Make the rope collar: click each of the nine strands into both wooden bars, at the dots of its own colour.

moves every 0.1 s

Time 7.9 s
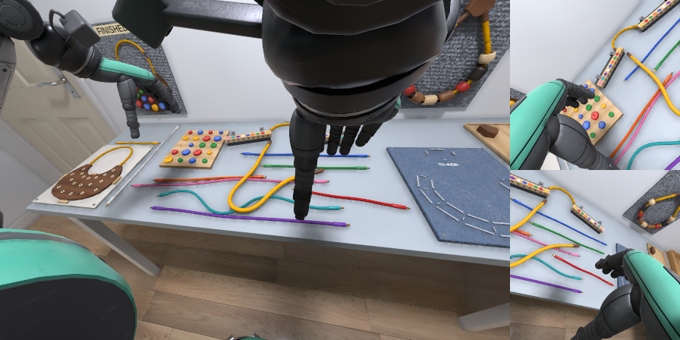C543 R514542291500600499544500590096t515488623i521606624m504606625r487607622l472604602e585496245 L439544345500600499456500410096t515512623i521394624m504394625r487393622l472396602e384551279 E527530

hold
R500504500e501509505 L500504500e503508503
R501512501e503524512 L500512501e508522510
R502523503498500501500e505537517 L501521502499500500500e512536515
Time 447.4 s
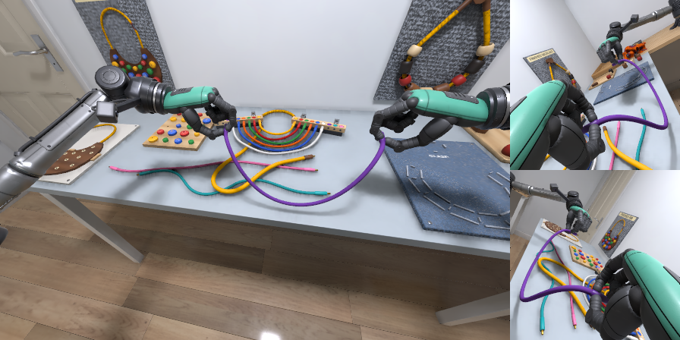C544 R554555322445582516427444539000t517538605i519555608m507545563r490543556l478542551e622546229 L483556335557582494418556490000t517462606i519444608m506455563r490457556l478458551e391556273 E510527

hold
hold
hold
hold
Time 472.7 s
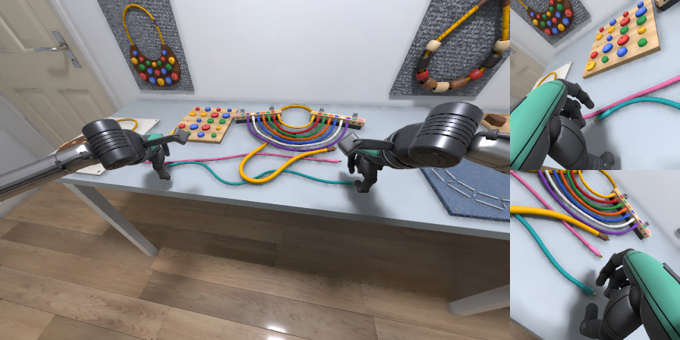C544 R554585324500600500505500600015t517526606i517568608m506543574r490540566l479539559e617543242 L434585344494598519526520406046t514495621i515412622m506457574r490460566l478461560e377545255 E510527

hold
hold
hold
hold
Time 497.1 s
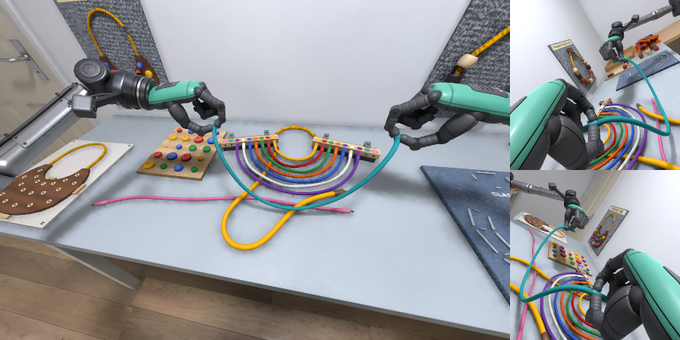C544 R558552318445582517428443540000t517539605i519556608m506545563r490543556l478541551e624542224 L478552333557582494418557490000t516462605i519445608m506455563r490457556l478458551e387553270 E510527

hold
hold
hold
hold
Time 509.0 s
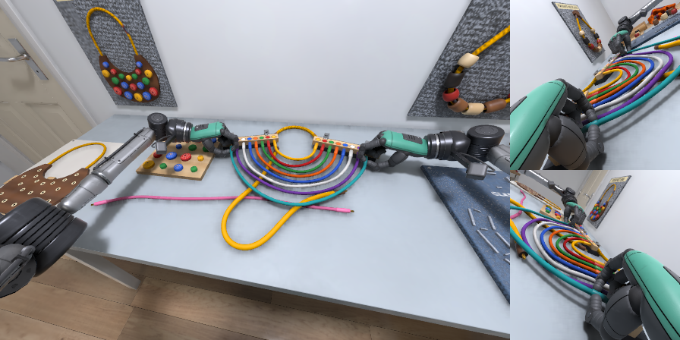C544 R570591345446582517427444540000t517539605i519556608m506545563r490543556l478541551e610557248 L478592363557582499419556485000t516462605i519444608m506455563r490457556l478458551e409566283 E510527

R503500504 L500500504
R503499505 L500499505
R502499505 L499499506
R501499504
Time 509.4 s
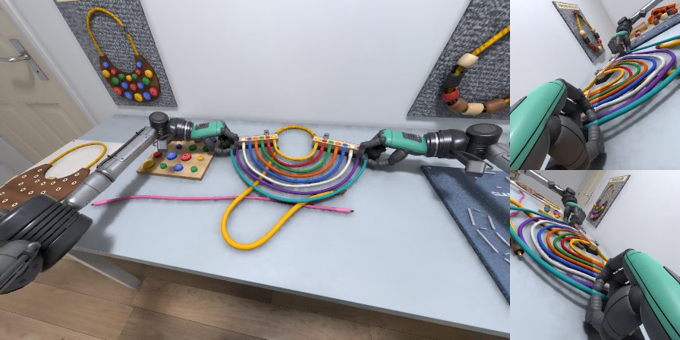C544 R571591347446582517427444539000t517538605i519556608m506545563r490543556l478541551e608558251 L478592365557582498419556485000t517462606i519445608m506455563r490457556l478458551e411565285 E510527

L499500504
hold
hold
hold
hold
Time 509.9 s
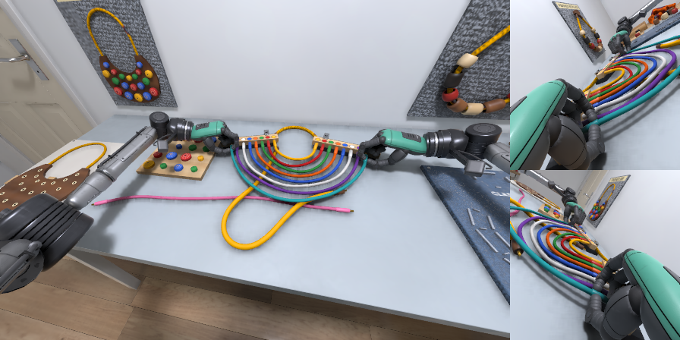C544 R571591347446582517427444539000t517538605i519556608m506545563r490543556l478541551e608558251 L478592365557582498419556485000t517462606i519445608m506455563r490457556l478458551e411565285 E510527

hold
hold
hold
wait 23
R503499502501499500500 L497500504500501501500
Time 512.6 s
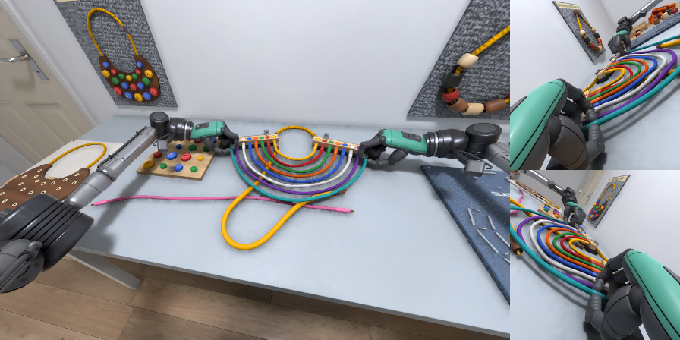C544 R571591347446582517427444539000t517538605i519556608m506545563r490543556l478541551e608557251 L478592365557582498419556485000t517462606i519445608m506455563r490457556l478458551e411565285 E510527

R505499503502498499500 L495500505501502501500
R506499504502499499500 L494500506502501500500
R506499505502501499500 L494500508503499500500i505524481
R505499505502502499500t504524483i505476481 L495500508503498500500
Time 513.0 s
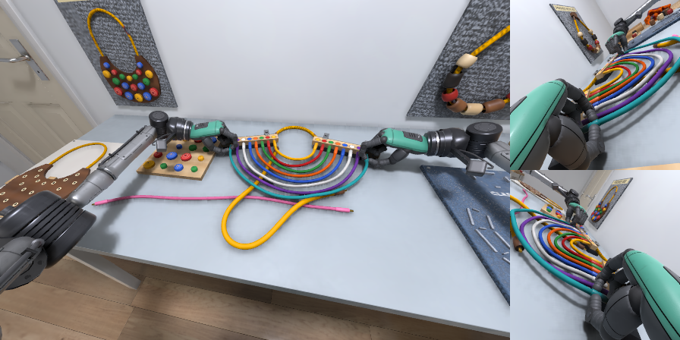C544 R572591348446582518426444536000t517539605i519556608m506545563r490543556l478541551e607557253 L477592366557582499418556489000t517462606i519444608m506455563r490457556l478458551e412565287 E510527

R504498505502502499500 L497498508502497501500
R502498506502502499500 L500499507
R501499506502502499500 L501500507502498500500
R501500506 L500501507502498500500
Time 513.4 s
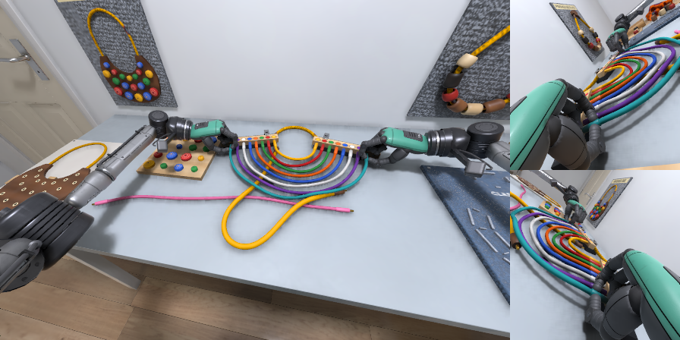C544 R572591349448583521426444536000t517538606i519556609m506545563r490543556l478541551e608558252 L477592366556583502418556489000t518462606i519445609m506455563r490457556l478458551e411565286 E510527

R502501505502502499500 L498502507502497500500
R503502504 L497502507
R505502503502502499500 L495502507502498500500
R506500503 L495501506
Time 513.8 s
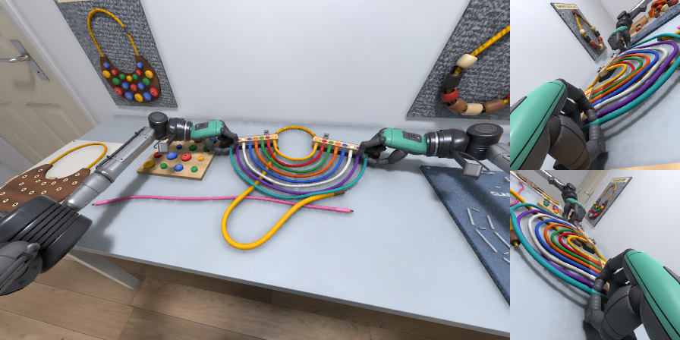C544 R572591349449583524426444536000t517539606i519556609m506545563r490543556l478541551e609558251 L477592367556583506418556488000t518462606i519444609m506455563r490457556l478458551e410566285 E510527

R506499503501502499500 L495500506502498501500
R505499504501502499500
R504499505502502499500 L497500507501497500500
hold
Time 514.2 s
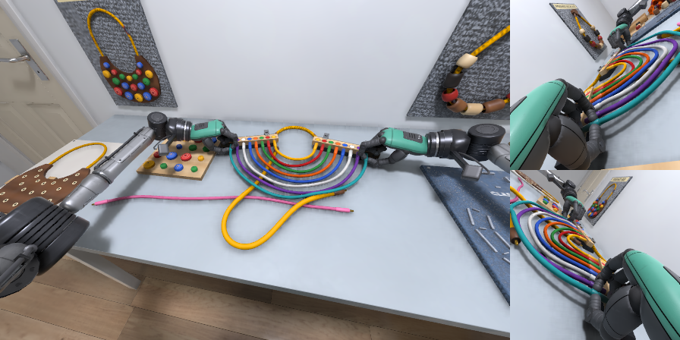C544 R572591349450583526425444536000t517539606i519556609m506545563r490543556l478541551e609558250 L477592367555583508418556489000t518462606i519444609m506455563r490457556l478458551e409566284 E510527

L497500506
hold
hold
R502499502t503521486i504478484m500500499 L499499503t503479486i504522484m500500499l500500499
R500500500500500500500t503517490i504482488m500501499r500500499l500501499 L500499500500500500500t502483489i503518487r500500499
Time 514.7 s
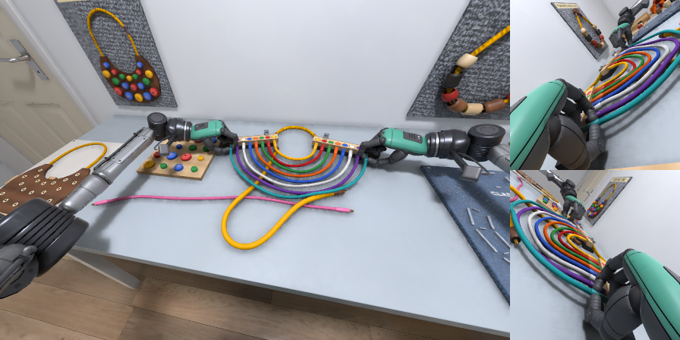C544 R572591349451583527425444536000t517539606i519556609m506545563r490543556l478541551e610558249 L477592367555583509418556488000t518462606i519445609m506455563r490457556l478458551e409566284 E510527

R500500499t502513493i503486491r500501499 L500499499t502487493i503514491m500499499l500499499
R500500499t502511494i502488493 L500500499t501489494i502512492
Rt502507496i502492495m500499502r500499502l500499501 Lt501493496i501508495m500501502r500501502l501501501
Rt501500499i501500498m500499506r500497506l501499503 Lt501500499i501500497m500501506r500501504l500501504
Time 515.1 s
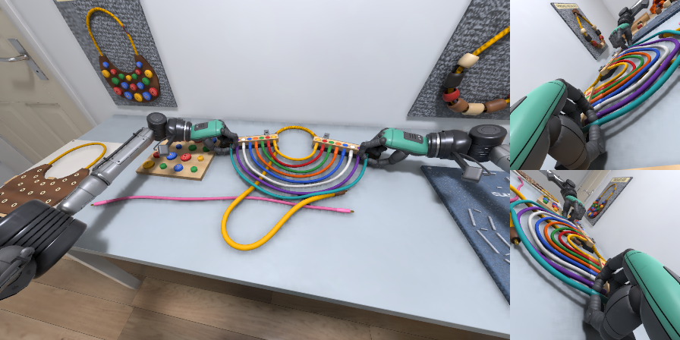C544 R572591348451583526425444536000t517538606i520556609m506546562r490544555l478542550e610558248 L477592366556583509418556488000t517463606i518444609m506455562r490457555l478458550e408566283 E510527

R500500499t500494501i498505499m500499508r500498507l501497506 Lt501505500i500494498m500501509r500502506l501503508
Rt500494501i498506499r500498508l501498507 Lt500506501i499494499m500501506r500502509l501502505
Rt500494501i498506499m500500506l500499504 L500499499t500506501i499494500m500500503
Rt500498500i499503500m500499504r500499503l500500502 Lt500503501i499498501m500500502l500500502
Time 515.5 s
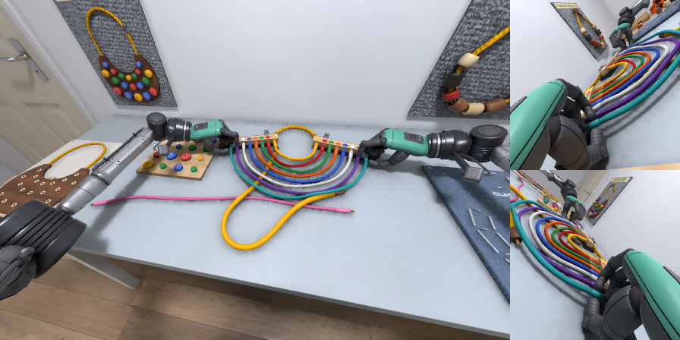C544 R572591348451583526425444536006t517532607i518562608m506544571r490540564l479539557e610558248 L477592366555583509418556488006t517468607i518438608m506456570r490460564l479461557e408566283 E510527

Ri500501500m500499504r500500502l500500502 Lt500501500m500500502l500500502
Ri500499500m500500502 Lt500499500m500500502
R501496499m500500501e502495499 L498497499m500500502l501500501
R503492497i500499500 L496493498m500500502l501500501
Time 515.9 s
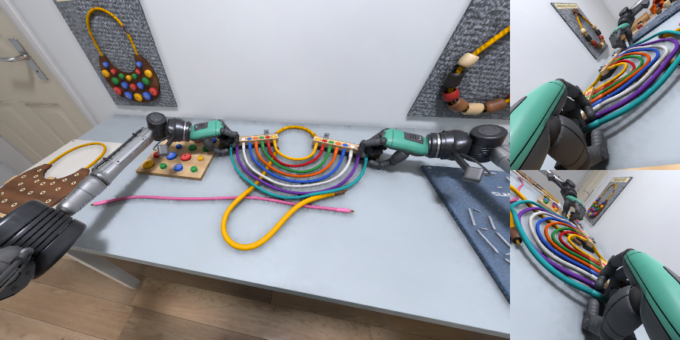C544 R572591348451583526425444536007t517531607i518563608m506544574r490540566l478539559e610558247 L477592366555583509418556488007t518468607i518437608m506456572r490460566l478461559e408566283 E510527

R504484490 L493485492e486493494
R502480483 L492480485m500500501l500500501
R501480481 L492479482
R499484484 L495484484
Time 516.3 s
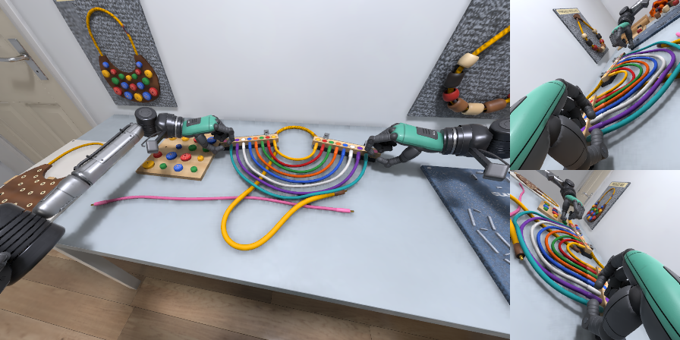C544 R573584343451583527425444536007t517532607i518562608m507543574r490540566l478539559e615555242 L474585362555583509418556488006t518468607i518437608m506456574r490460566l479461560e401564279 E510527

R499491491 L498491491
hold
hold
hold
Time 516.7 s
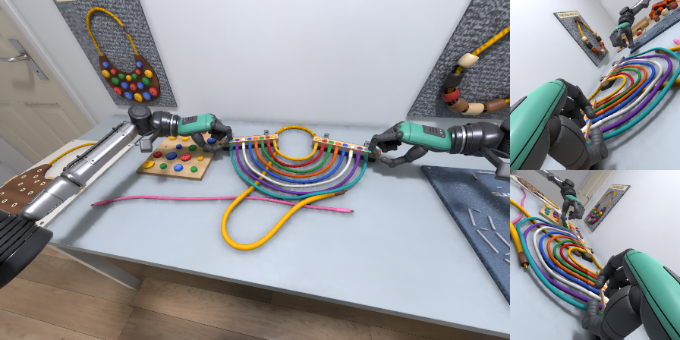C544 R573582341451583526425444536007t517532607i518562608m507543574r490540566l478539559e616554239 L474583359556583509418556488006t518468607i518437608m506456574r490460566l479461560e399563278 E510527

hold
hold
Re497508500
Re494516500
Re492519501
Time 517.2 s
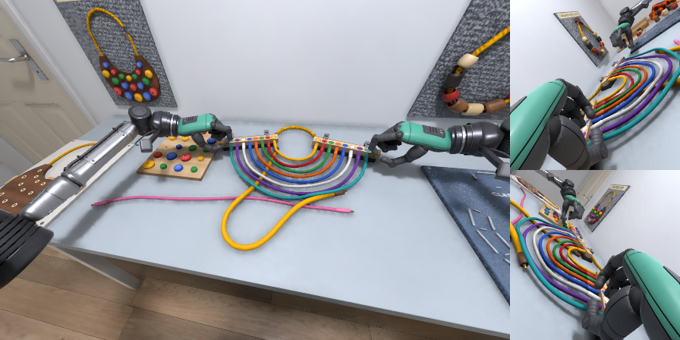C544 R573582341451583526425444536007t517532607i518562608m507543574r490540566l478539559e615557240 L474583359556583509418556488006t518468607i518437608m506456574r490460566l479461560e399563278 E510527

Re492519501
Re491519502
Re490519503
R499500500e490516503
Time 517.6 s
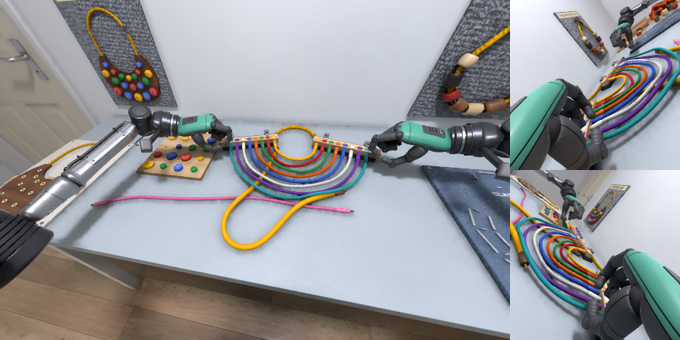C544 R573582341451583526425444536007t517532607i518562608m507543574r490540566l478539559e612564240 L474583359556583509418556488006t518468607i518437608m506456574r490460566l479461560e399563278 E510527

hold
hold
hold
R499499499499501500500t500495500i500505500 L497500499499498501500t500506500i500495499
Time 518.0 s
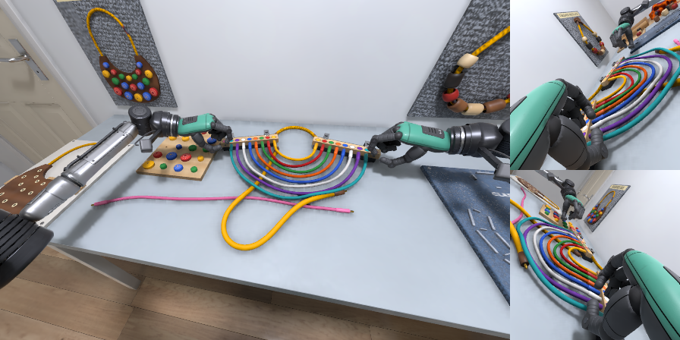C544 R573582341451583526425444536007t517531607i518563608m507543574r490540566l478539559e610567241 L474583359556583509418556488006t518468607i518437608m506456574r490460566l479461560e399563278 E510527

R498499500499503500500t500493501i499506500 L493499499498496501500t499507501i499494499
R496499500498507499500 L487498499497491502500
R493498500497510499500t500498500 L482498499496487503500t500502499
R491498500496512498500 L477498499495484504500t500501499
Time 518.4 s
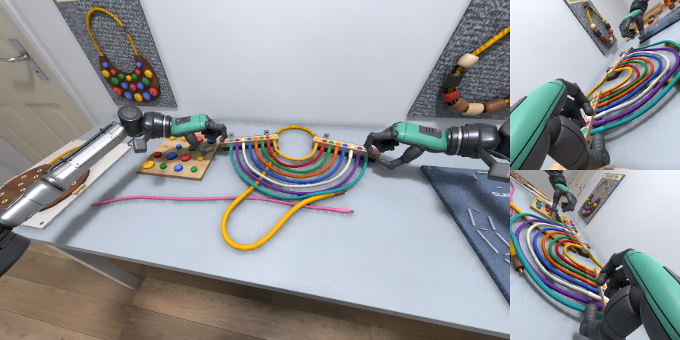C544 R571582341454584528429446546016t517525607i517568608m506543574r490540566l478539559e612566238 L468583359551585512419552474016t517474607i517431607m506456574r490460566l479461560e394562274 E510527

R490498501496514498500t500500499 L474498499494482504500
R490498501496515498500 L473498499493481504500
R490498501496515498500 L472498499493481504500
R490498501496515498500 L472498499493481504500
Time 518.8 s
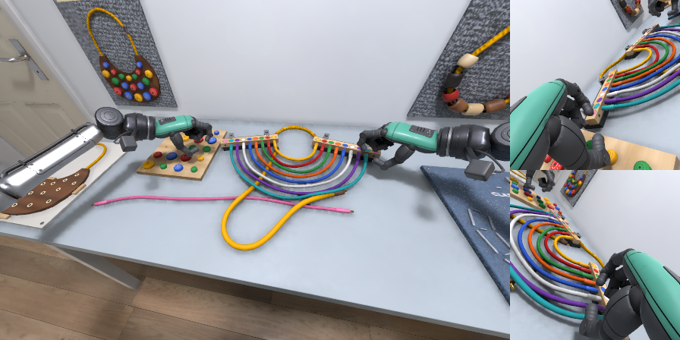C544 R567581342463588531438452562016t517525607i517568608m506543574r490540566l478539559e615564233 L456582359542589516426544449016t517475606i517431607m506456574r490460566l479461560e385555266 E510527

R490498501496515498500 L473498499494480505500
R490497501496515498500 L473498499494480505500
R490497501496515498500 L473498499493481504500
R490498501496515498500 L473498499493481504500
